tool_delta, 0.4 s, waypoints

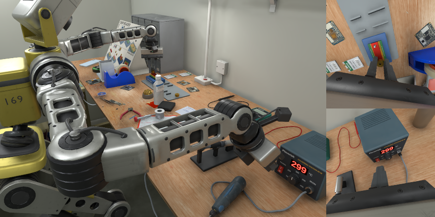R 257 391 454, 60 77 22, 33 0 -94, 0. L -62 398 1227, 1 100 1, -100 1 2, 19. Base. Camera 460, -1 46 89, 100 2 0

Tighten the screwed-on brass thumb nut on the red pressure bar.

R500500500500500500500 L500501505500500523490 B500500500
